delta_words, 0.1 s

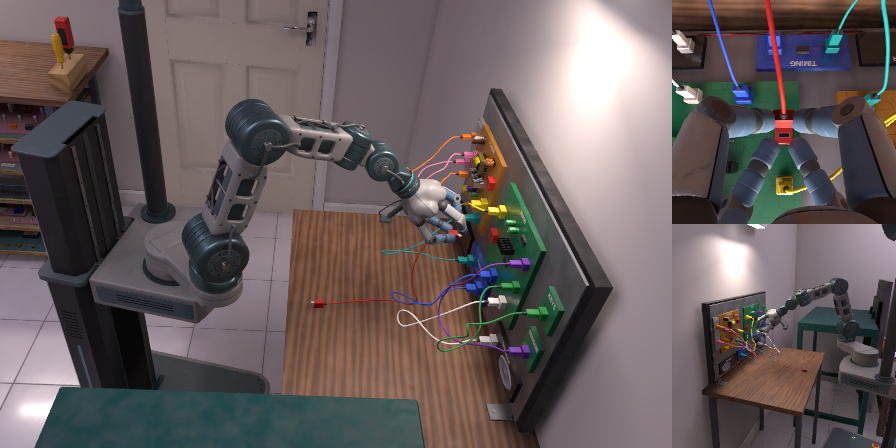R 348 799 1015, 76 65 1, 45 -55 70, 24, tips 0 -23 155, 22 0 155, 0 20 157, -20 0 157. Base. Camera 1068, 6 62 78, 100 -9 0

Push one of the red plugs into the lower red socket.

R right 26 down 5 near 1 tipaway 0 close 15t500520490i466500478m500500500r501500499
